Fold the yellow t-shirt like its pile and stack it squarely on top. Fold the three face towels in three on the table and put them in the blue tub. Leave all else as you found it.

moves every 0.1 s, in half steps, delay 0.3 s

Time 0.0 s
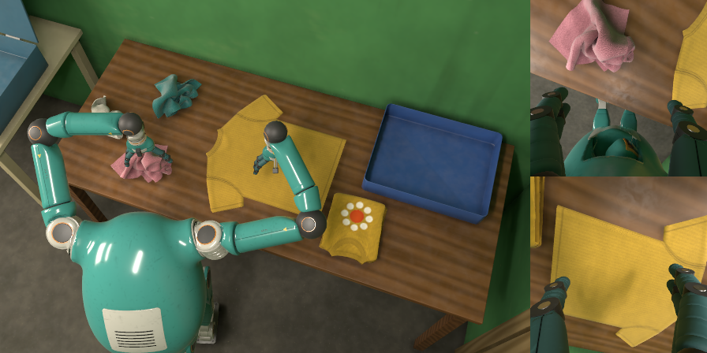C562 R497901467500600499400500498126t500425646i512574647m488574647e523866401 L384894473500600500600500502126t500575645i512426647m488426647e311848473

hold
B499499499
B497495496
B494491493
B491486489
B488482486
B486478483
B484474480
B481471477
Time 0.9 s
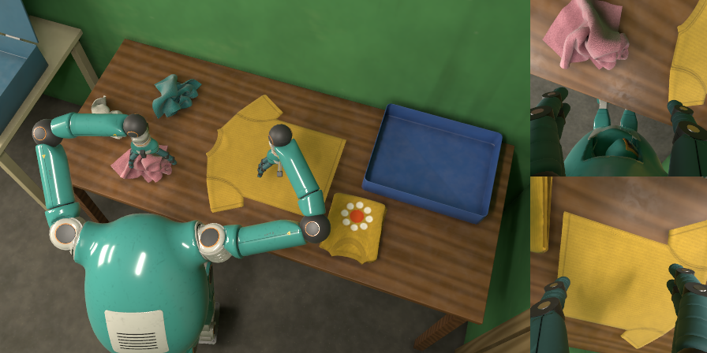C562 R502901463500600499400500500126t500425646i512574647m488574647e527866396 L389894471501600500600499500126t500575645i512426647m488426647e317848473

B479468475
B478466473
B477464472
B476463471
B475463471
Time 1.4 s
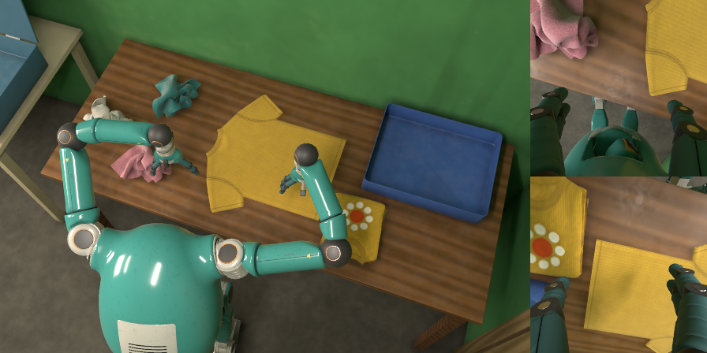C562 R522901444500600499400500508126t500425646i512574647m488574647e542866376 L410894461500600500600500492126t500575645i512426647m488426647e338848468

B475463471
B475464471
B476465471
B478466473
B480468475
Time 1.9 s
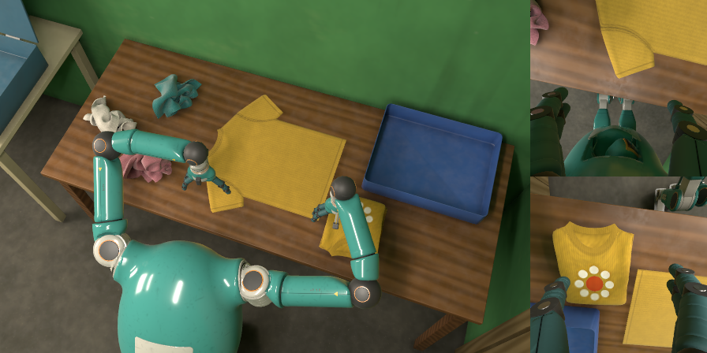C562 R548901416500600499402500518126t500425646i512574647m488574647e560866346 L439894444500600500598500481126t500575645i512426647m488426647e368848460

B481471477
B483474480
B485477483
B488481485
B491486488
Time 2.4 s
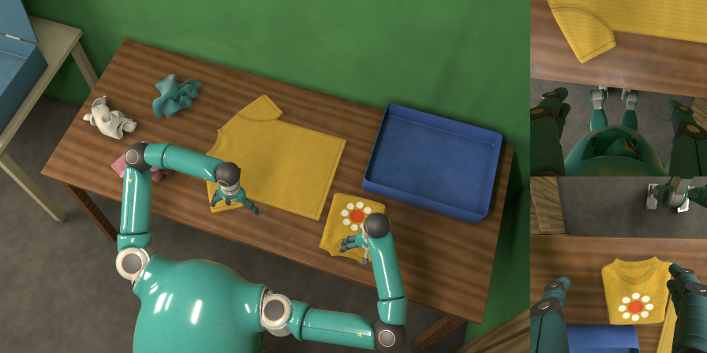C562 R569901387500600499404500528126t500425646i512574647m488574647e574866317 L463894427500600500596500471126t500575645i512426647m488426647e394848449

B494491492
B497495496
hold
hold
hold
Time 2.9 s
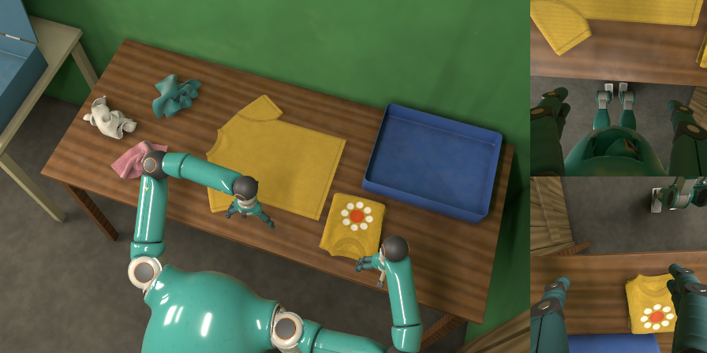C562 R578901372500600500406500533126t500425646i512574647m488574647e580866302 L474894417500600500594500467126t500575645i512426647m488426647e406848443

hold
hold
hold
hold
hold
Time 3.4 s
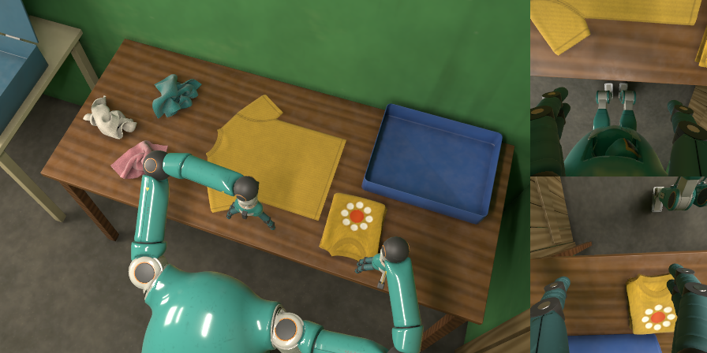C562 R578901372500600499406500533126t500425646i512574647m488574647e580866301 L475894417500600500594500466126t500575645i512426647m488426647e407848443

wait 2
R500500500501498502500
R500500500501496502500
R502502499504496502500
R500502500504494502500e501510492
R500502500505494503500
R500502500505492503500e502514493
R502504499505492503500
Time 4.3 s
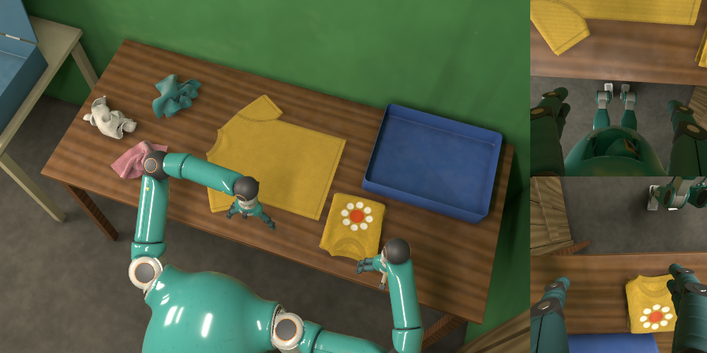C562 R579901372499600501405499531126t500425646i512574647m488574647e580866300 L475894417500600500594500466126t500575645i512426647m488426647e407848443

R500504500507490505500e502516493
R500504500507488505500
R498504501510488505500e502522490
R497506503511486507500
R498508504511484507500e502524490
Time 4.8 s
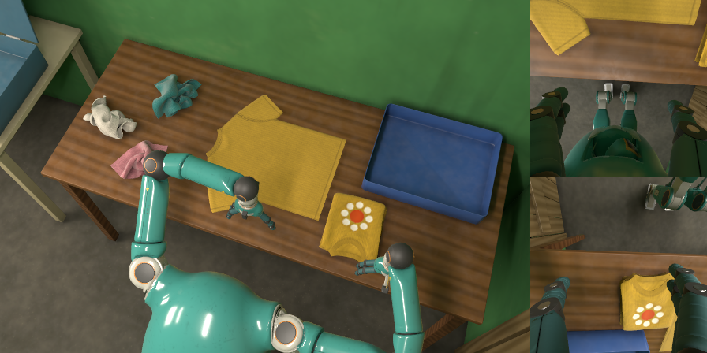C562 R578902372495600507403494522126t500425646i512574647m488574647e580870298 L475894417500600500594500466126t500575645i512426647m488426647e407848443

R498510504511484507500e503528492
R497508508514484507500e505534493
R495510510514482507500e505532496
R493512511515480508500e503532495
R492512512516478507500e504536499
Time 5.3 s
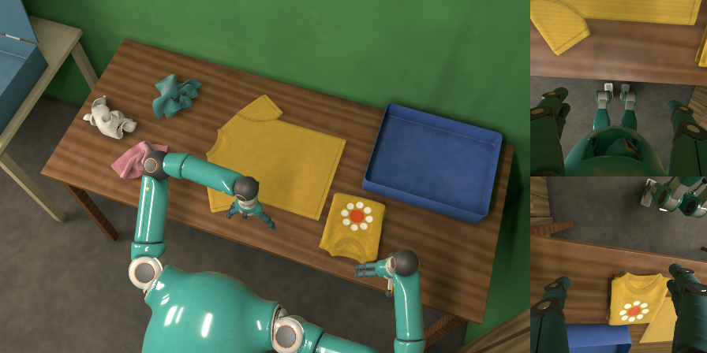C562 R578903373488598515401487508126t500425646i512574647m488574647e581876296 L475894417501600500594499466126t500575645i512426647m488426647e407848443

R490510516518476509500e506542500
R488512520521476509500e505544503
R485512523521476509500e506544508
R482512526522474507500e507542515
R479510531522470507500e507544518 Le498502501
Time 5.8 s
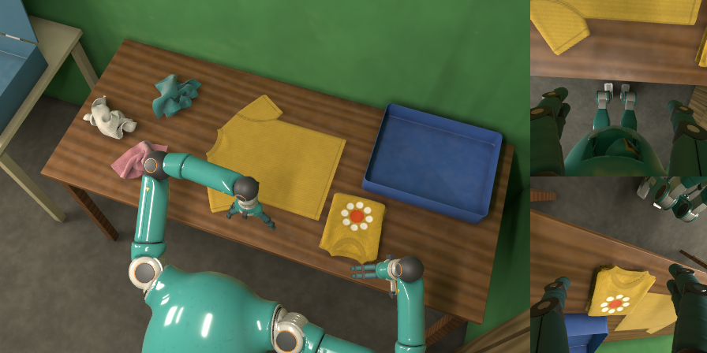C562 R575906377476593527403480486126t500425646i512574647m488574647e582885295 L475894417500600500594500466126t500575645i512426647m488426647e407849443

R476510534522470507500e508546525
R473506536525470508500e508548528
R468506540528468508500e506548529
R464504541528466508500e507544539
R459500545528466505500e506544544
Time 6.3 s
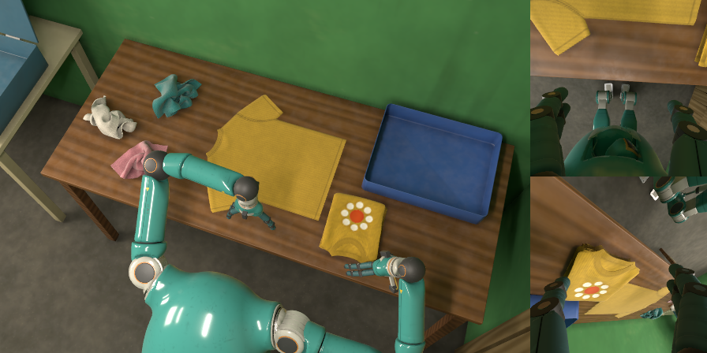C562 R569909385462585537412479457126t500425646i512574647m488574647e584897299 L475894417501600500594500466126t500575645i512426647m488426647e407849443

R456498548528466505500e506542550
R455496549526466506500e505536556
R455500549520470504500e505530561
R455508549511476504500e505522564
R456514550503480503500e505512567
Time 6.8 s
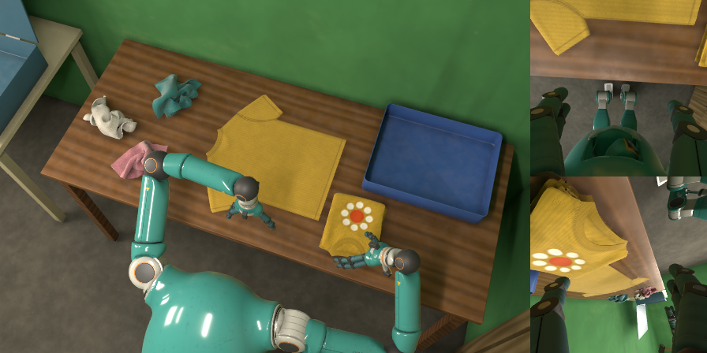C562 R557909398442570542434490425126t500425646i512574647m488574647e586911313 L475894417500600500594500466126t500575645i512426647m488426647e407848443

R458516549496482501500e503506568
R458516546493484498500e501498570
R457516545493484495500e500494568
R457516542494484492500e499490567
R458512541494486492500e496486566
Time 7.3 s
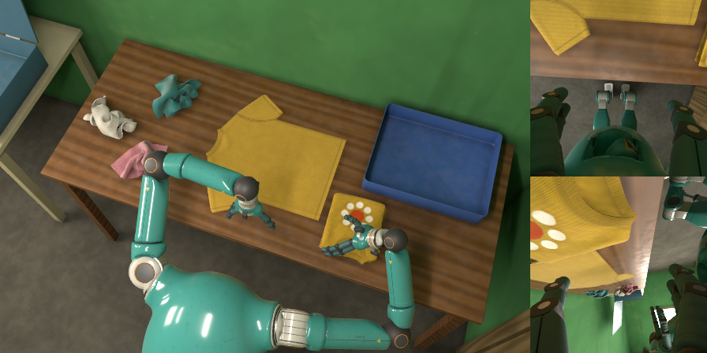C562 R546912410434568532449491414126t500425646i512574647m488574647e587914328 L475894417500600500594500466126t500575645i512426647m488426647e407848443

R459510538492486491500e495478565
R460510534492486488500e495472556
R465510533494488487500e494468552
R466508531494490484500e493464551
R469506529494490484500e490462550
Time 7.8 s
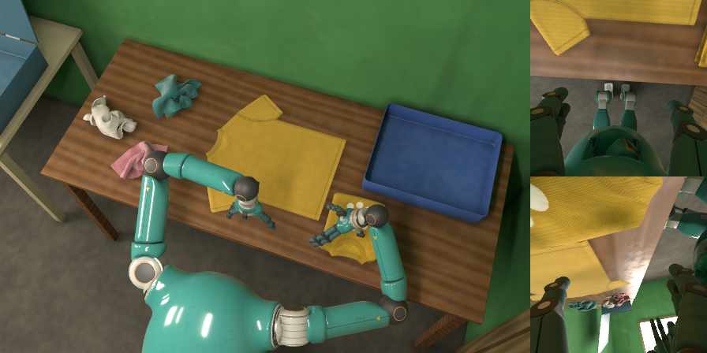C562 R535916421436575517462488408126t500425646i512574647m488574647e586910346 L475894417500600500594500466126t500575645i512426647m488426647e407849443

R474504525496490483500e489462546
R478504521494492481500e490458540
R483502520494494481500e488458539
R486500520496494480500e487456534
R490500519499494480500e488456529
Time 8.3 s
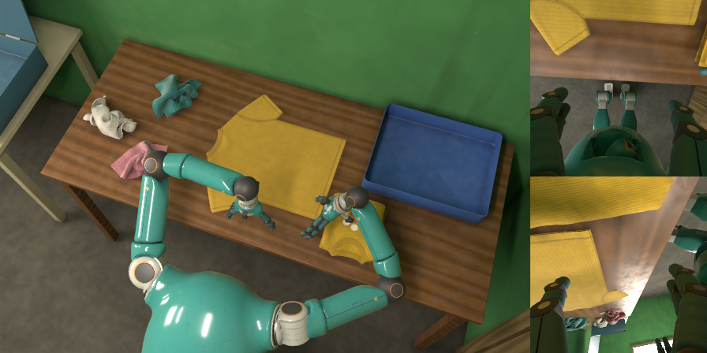C562 R527918428447584507469488406126t500425646i512574647m488574647e584900361 L475894417500600500594500466126t500575645i512426647m488426647e407848443

R495498515499496480500e486456527
R499498514496498480500e485454526
R502496514497498481500e487454519
R506494513499498480500e489456515
R509494511500500482500e488460513 Le498502501
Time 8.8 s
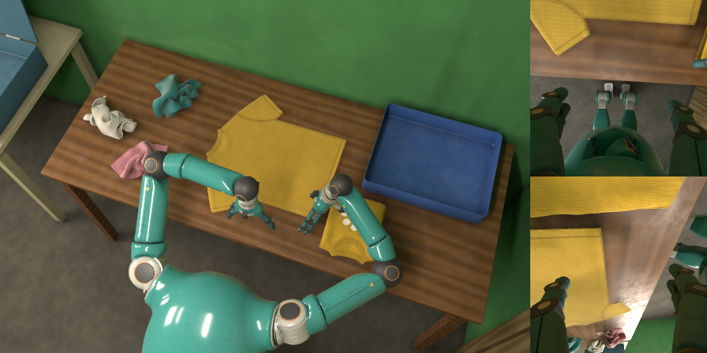C562 R525918433463593501472490405126t500425646i512574647m488574647e580889370 L475894417500600500594500466126t500575645i512426647m488426647e407849443

R509492511500502482500e486460512
R511492509499502483500e488462508
R512492508500502484500e488466508
R514490507501502486500e490466503
R512490505501502486500e490470503
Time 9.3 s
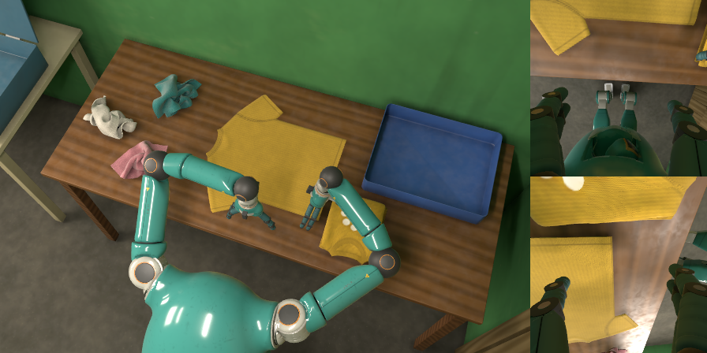C562 R527917436480598499471493405126t500425646i512574647m488574647e577877374 L475894417500600500594500466126t500575645i512426647m488426647e407849443

R512490505500502487500e491476502
R512492505501502489500e491476502
R511492504499502490500e491476502
R510492502501502492500e493480501
R508492503502502493500e494484500
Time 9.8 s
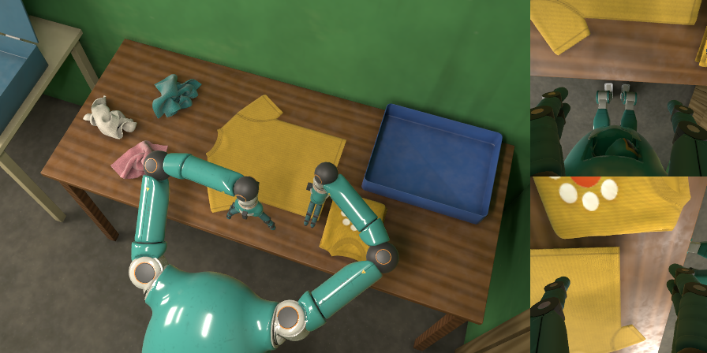C562 R531914438492600499468497405126t500425646i512574647m488574647e574869375 L475894417500600500594500466126t500575645i512426647m488426647e407849443

R508494501500502494500e496488498
R507496502e497492500
R504498502500500497500
hold
hold
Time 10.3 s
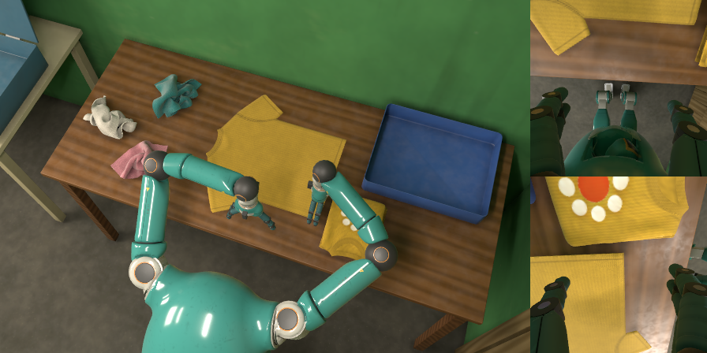C562 R534912438499600500467499406126t500425646i512574647m488574647e572864375 L475894417500600500594500466126t500575645i512426647m488426647e407849443

hold
R498502501t500507500i500493500m500493500 L492508509500484500500t500492500i500508500m500508500
R498504501t500512500i500488500m500488500 L483516520500468500500t500488500i500512500m500512500
R498506504t500511500i500489500m500489500 L480518525500460500500t500489500i500511500m500511500
R498508504t500509499i500490499m500490499 L480518525500460500500t500491499i500511499m500511499
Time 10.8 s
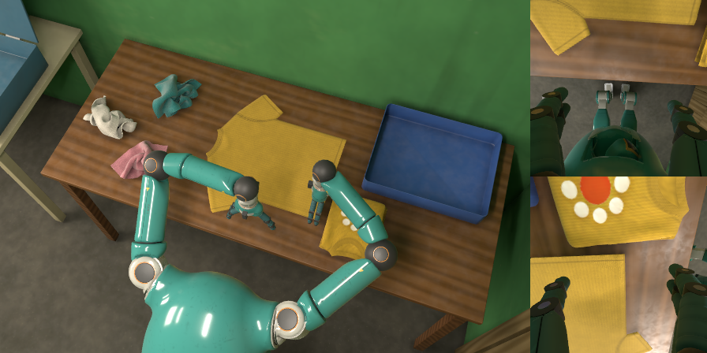C562 R534912439500600500467500406126t500425646i512573647m488573647e572863375 L475894417500600500595500467126t500575645i512426647m488426647e407849443

R498508504t500507500i500489500m500489500 L481518524500462500500t500493500i500511500m500511500
R497506503t500506500i500489500m500489500 L480520522500462500500t500494500i500511500m500511500
R497506503t500506500i500488500m500488500 L480518522500460500500t500494500i500512500m500512500e472498498
R498506504t500507500i500489500m500489500 L481518524500460500500t500493500i500512500m500512500
R500506503t500507500i500489500m500489500 L481518524500462500500t500493500i500512500m500512500
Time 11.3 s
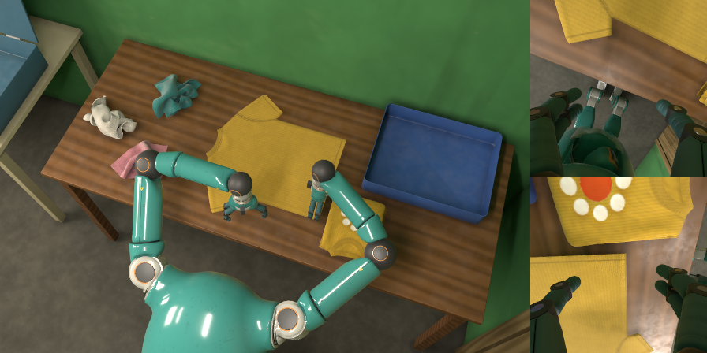C562 R533914440500600500467500406097t500441646i512555647m488555647e572864376 L469899423500600500600500503097t500559646i512445647m488445647e400850444

R498506504t500508500i500488500m500488500 L481520524500462500500t500492500i500512500m500512500
R497506503t500508500i500488500m500488500 L480518525501460502500t500491500i500512500m500512500
R497506503t500509500i500488500m500488500 L478518524501460502500t500491500i500512500m500512500
R498506504t500509500i500488500m500488500 L480518522500462500500t500491500i500511500m500511500
R498508504t500509500i500495500m500495500 L481518524500462500500t500490500i500505500m500505500
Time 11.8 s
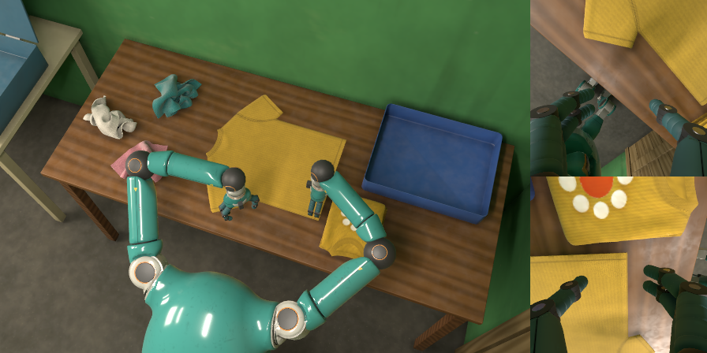C562 R533916440500600500467500406071t500451646i512539647m488539647e572865377 L464904430501600500592500539070t500549646i512462647m488462647e392851444

R498508504t500512500i500495500m500495500 L481518524500460500500t500488500i500505500m500505500
R498506504t500512500 L481520524500460500500t500488500
R498506504t500502499i500497499m500497499 L480520522500462500500t500498499i500504499m500504499e476500497
R500506503t500509498i500491498m500491498 L480518522500462500500t500491498i500509498m500509498
R500506503t500503500i500498500m500498500 L481516524501462502500t500497499i500502499m500502499
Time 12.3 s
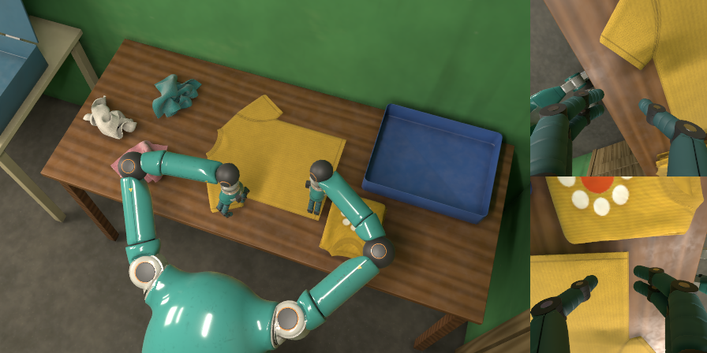C562 R532917441500600500467500406044t500465646i512527647m488527647e571866378 L459909436500600500572500570043t500534646i512474647m488474647e386853444

R497508503t500511498i500494499m500494499 L480520525501460502500t500489498i500505499m500505499
R497506503t500501501i500504501m500504501 L480518525500460500500t500499501i500495501m500495501
R498506504 L480518522500462500500i500496501m500496501
R498506504 L481518524502462499500
R498506504 L481520524500462500500
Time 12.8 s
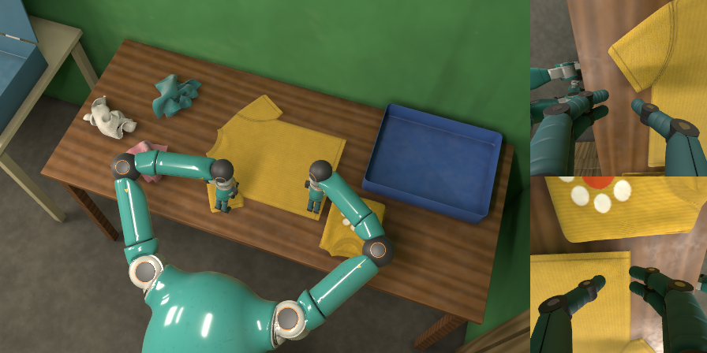C562 R532919442500600500467500406028t500476645i512521646m488521646e571866379 L453914442500600500542500591027t500524644i512480645m488480645e380854444

R497506503 L478520524500460500500t500501500
R497508503 L480518522500460500500
R497508503 L481518524500462500500e485500495
R498508504 L483520523501464502500
R500514503 L489520515501478502500
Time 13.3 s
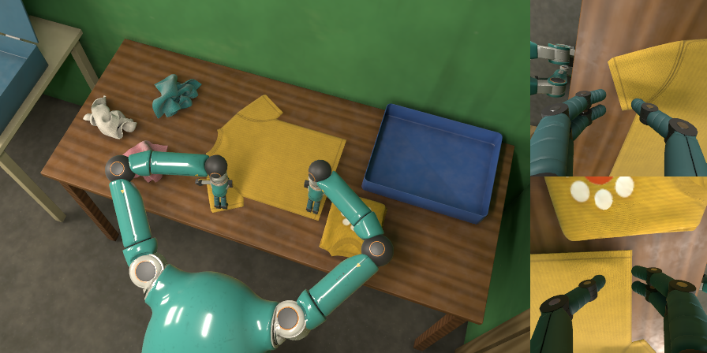C562 R531921443500600500467500406034t500474646i512525647m488525647e570867380 L448919449500600500506500600033t500526645i512476646m488476646e375857444

R500522500 L495524504500492500500
R500528500 L500528500
R501528502 L500528500
R500528500 L500528500
R500528500 L500528500
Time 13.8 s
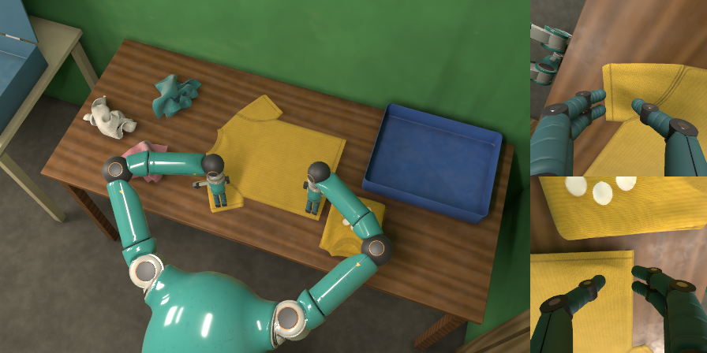C562 R531925444500600500467500406034t500474646i512525647m488525647e570868381 L445925452500600500485500599033t500526645i512476646m488476646e372858443

R500528500 L500528497
R500526500 L500526500
R500516500 L500516500
hold
R500500500
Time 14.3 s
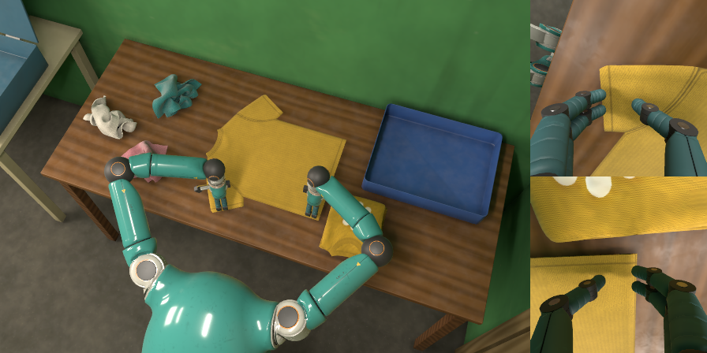C562 R531933444500600500467500406034t500474646i512525647m488525647e571872381 L445933452500600500485500599033t500526645i512476646m488476646e373861445

hold
L500502500
R501506502 L500506500
R503514503 L500512500
R501518504 L500516500
R500516503 L500516500
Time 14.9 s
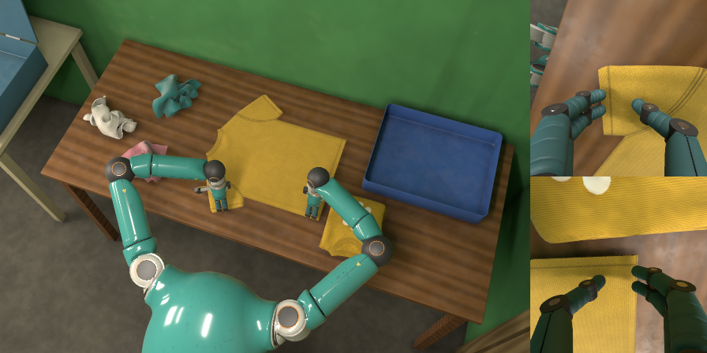C562 R531934444500600500467500406034t500474646i512525647m488525647e571873381 L445934452500600500485500599033t500526645i512476646m488476646e373862445

L500510500
R500502500
hold
hold
R500502500 L500502500
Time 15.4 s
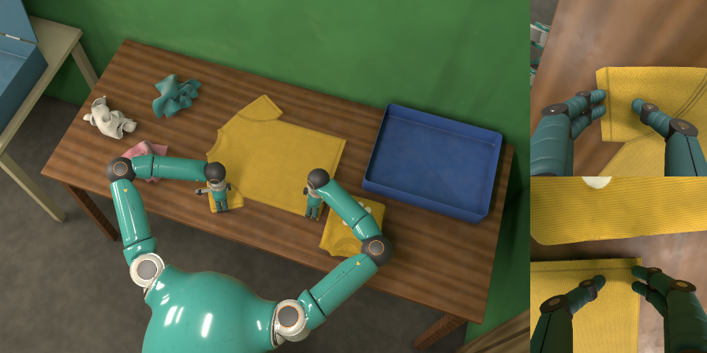C562 R531937444500600500467500406034t500474646i512525647m488525647e571874382 L445938452500600500486500599033t500526645i512476646m488476646e373864446

R500504500 L500504500
R500506500 L500506500
L500506500
R500502500
hold
Li500499501m500499501
Li500498501
Lm500498501
R500504500
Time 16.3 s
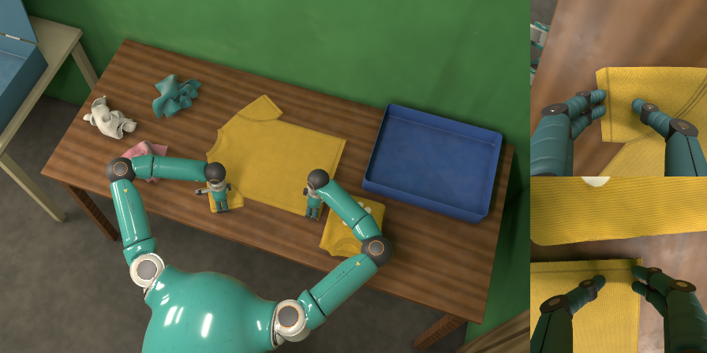C562 R531938444500600500467500406034t500474646i512525647m488525647e571875382 L445938452500600500486500599033t500526645i512476646m488476646e373864446

R500508500
Re497496503
hold
Lm500498501
Li500498501
hold
Li500497501m500498501
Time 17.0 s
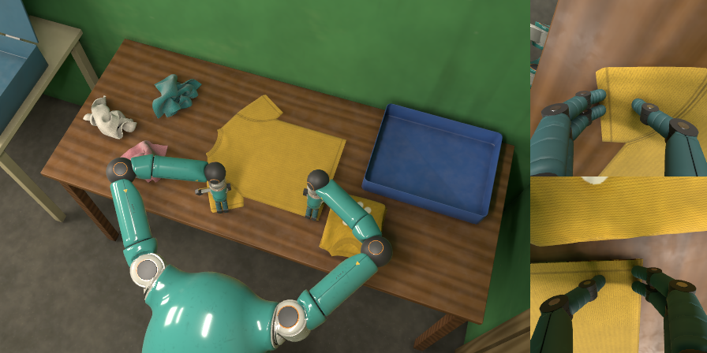C562 R531939444500600500467500406034t500474646i512525647m488525647e571874382 L445938452500600500486500599034t500526645i512476646m488476646e373864446

R501504502
R501506502 Lm500497501
hold
Lt500500501
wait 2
R500506503t500501500 L500506503t500499500i500499500m500499500
R501506504t500507498i500495499m500495499 L498506504t500493498i500505499m500504499
R502506506t500515495i500488497m500488497 L500506506t500485495i500512497m500511497
R502504506t500523491i500482494m500481494 L498506507t500478491i500518495m500518495
R502504506t500521491i500482494m500482494 L498506507t500479490i500518494m500518494e502492499
R502502506t500515494i500486496m500486496 L498502507t500485493i500514495m500514495e502494499
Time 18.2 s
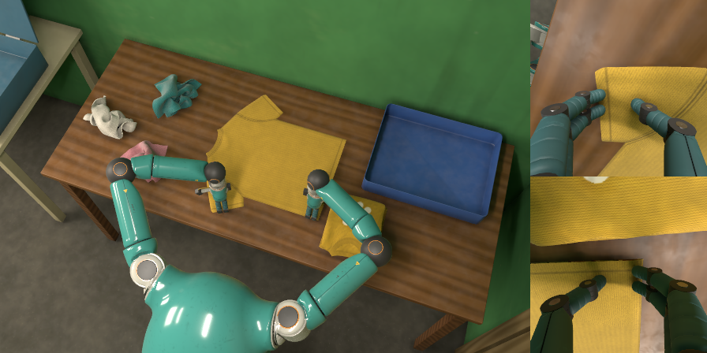C562 R531939445500600500467500406032t500476645i512525646m488525647e571874382 L445938453500600500486500599032t500524646i512475647m488475646e373864446

R502500506t500509498i500491498m500491498 L501500507t500491497i500509497m500510497
R502500506t500508498i500492498m500492498 L500502506m500508498
R502498506t500509497i500491497m500490497 L500500506t500492498i500509498m500509498
R501500504t500510495i500490496m500489496 L500500506t500491497i500510497m500510497
R502500506t500511495i500489496 L500500506t500490496m500511496
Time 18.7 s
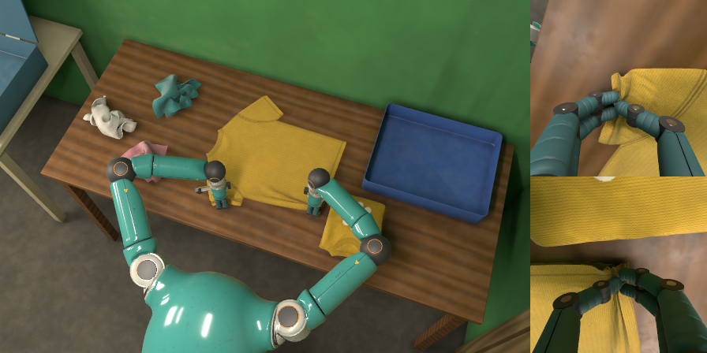C562 R532940446500600500467500406000t500496639i512508642m488508643e571875383 L444939454500600500485500599000t500504638i512492642m488492642e373864446

R502502506m500488495 L500502506t500489495i500511495m500512495
R501502504m500489496 L498502504m500512495
Rt500510495i500490496 Lt500490496i500511496m500511496
Rt500509496i500491497m500491496 Lt500491496i500510496m500510496
Rt500511495i500490496m500489496 Lt500490495i500512495m500512495
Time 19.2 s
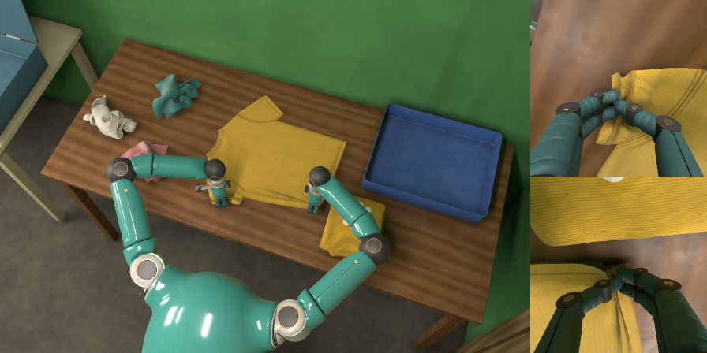C562 R532940448500600500467500406000t500497640i512507643m488507644e570875384 L444938456500600500485500599000t500503640i512493644m488492644e373864446

Rt500513493i500488495m500487494 Lt500488493i500513494m500514494
Rt500514492i500487494m500486494 Lt500487493i500514494
Ri500486494
hold
Rt500515492 Lm500514494
hold
Lt500486493
Rm500485493 Li500514493m500514493
Ri500486493
Rt500515491 Lt500486492i500515493m500515493
hold
R500498500 L500498500
R499490498 L499492498
R500484497 L499484498
R500482497i500490495m500485493 L499480496
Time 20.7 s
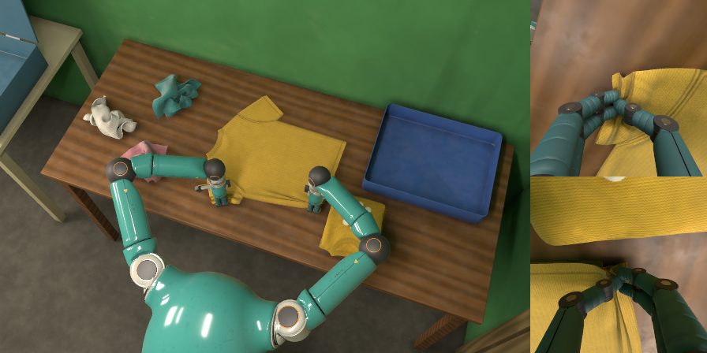C562 R532940448500600500467500406000t500497642i512506644m488507645e570875384 L444938456500600500485500599000t500502641i512493645m488493645e373864446

R495486485 L495484485
R490492467 L488492468
R485496455 L484496456
R483498452 L483498452
R483498452 L483498452
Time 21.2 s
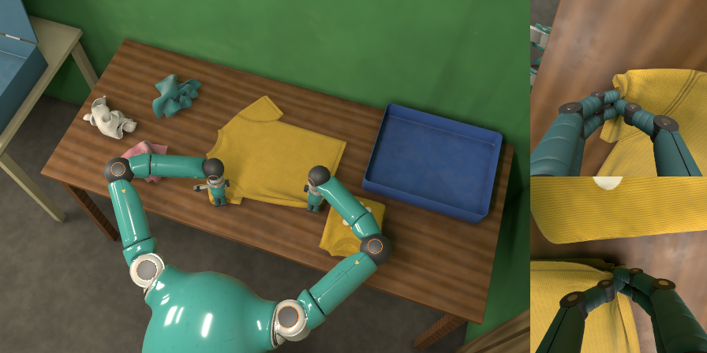C562 R532936445500600500467500406000t500500641i512501643m488506645e570873383 L443935454500600500486500599000t500503641i512493645m488493645e372863445

R483498452 L483498452m500515493
R483498452 L483498452e485488489
R485498452 L481498453
R485498452 L483496452
R483498452e506488482 L483498452t500485492
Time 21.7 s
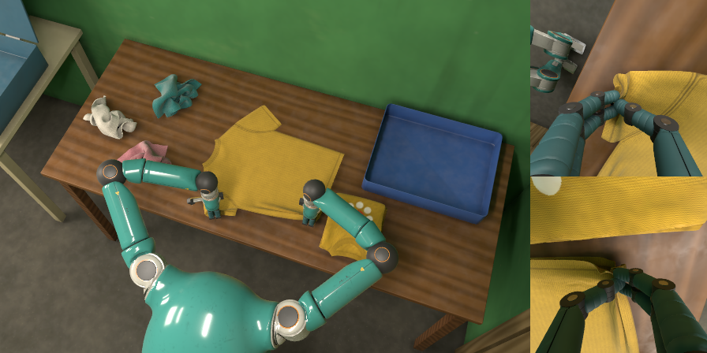C562 R527935432500600500467500406000t500500641i512501643m488506645e575872376 L439934441500600500486500599000t500503642i512493645m488493645e367862443

R483498452499502498500 L483498452
R483498452 L483498452
R489500465 L486498465t500485491i500516492m500516492
R495500485
L499500498
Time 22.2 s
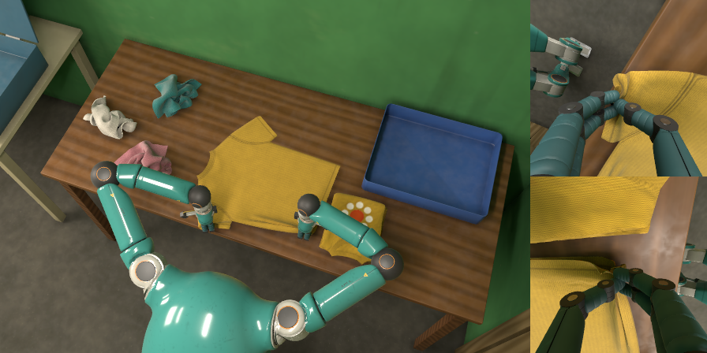C562 R522935419501600500466500406000t500500641i512501643m488506645e577869370 L434933428500600500486500599000t500502642i512493645m488493645e363859440

R500500500
hold
L500498500500502500500
R501496502 L505484509500506500500
R503492503 L508468519500512500500
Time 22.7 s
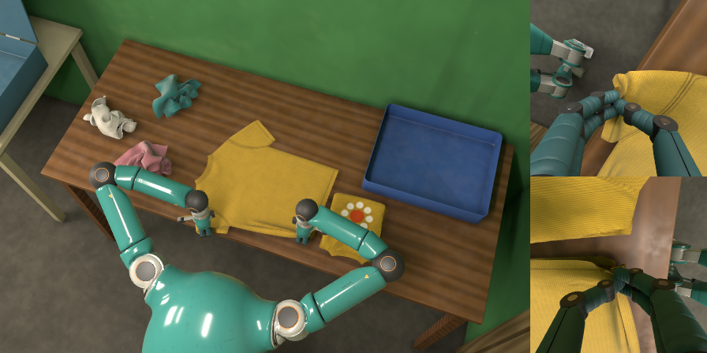C562 R521935416500600500466500406000t500500641i512501643m488506645e578869369 L433933424500600500485500599000t500502642i512493645m488493645e362859439

R502490506 L508462525500516500500
R502490506 L508462525500516500500
R501490504 L508464525500514500500
R501490504 L512464527500514500500
R504490507 L514468532500518500500e510488499
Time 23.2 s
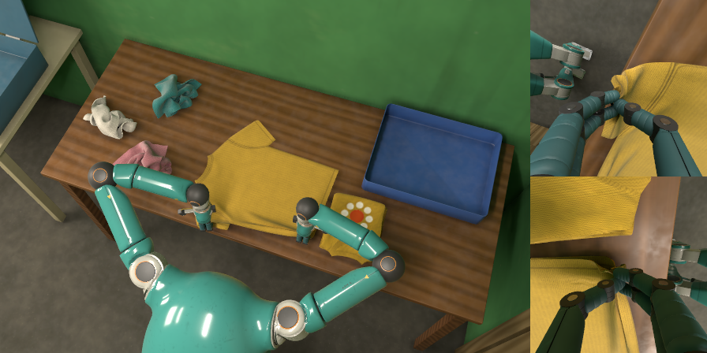C562 R522933417501600500466500406000t500500641i512501643m488506645e578869369 L434927428500600500495500600000t500502642i512493645m488493645e362858438

R505492512 L517472541500520500500e514488501
R506492513 L519476547500520500500
R507492515 L520476548501520502500
R506492516 L519476547501520502500
R505494515 L518478545500520500500
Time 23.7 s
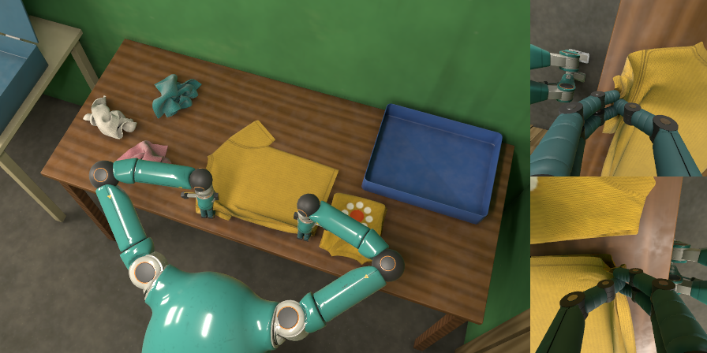C562 R522930419500600500466500406000t500500641i512501643m488506645e577868369 L438918437500600499511501599000t500502642i512494645m488493645e364855438

R506496516 L519488547502520499500
R507498515 L519496550502520499500
R507500515 L520502551500520500500
R507502518 L520502551500520500500
R507502518 L520502548500520500500
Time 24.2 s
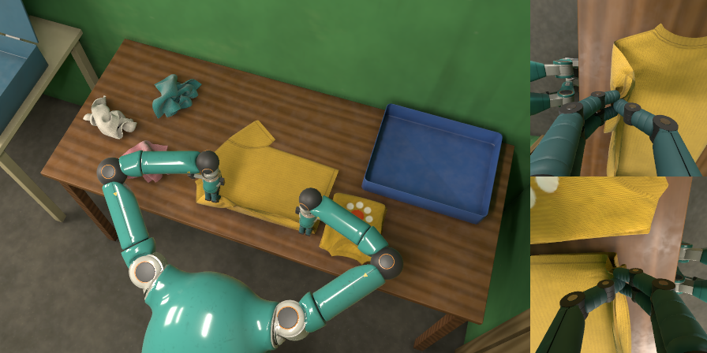C562 R524929423500600500466500406000t500500641i512501643m488506645e577868371 L443913450500600500529500596000t500502642i512494645m488493645e369855441

R506500516 L520504548500520500500e526502509
R506502513 L518514545502520499500
R506506513 L517522541503518500500
R505508512 L515528540501518502500
R505508512 L517528538500518500500
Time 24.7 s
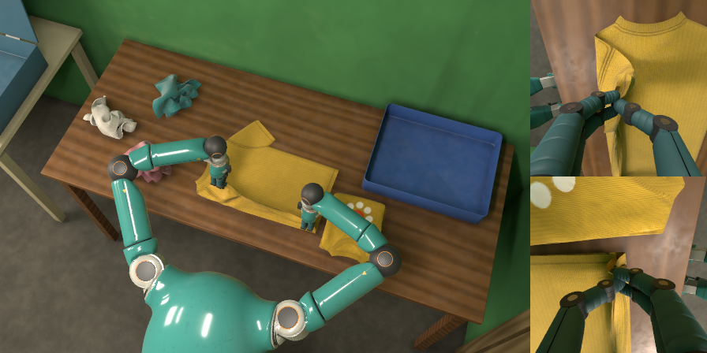C562 R526929427501600500466500406000t500500641i512501643m488506645e576869372 L448914464500600499547501588000t500502642i512494645m488493645e376858445

R505508512 L517528538502518499500
R505508512 L517526538502518499500
R505508512 L513528531500518500500
R503510510 L509528523500516500500
R501510507 L507528520500514500500
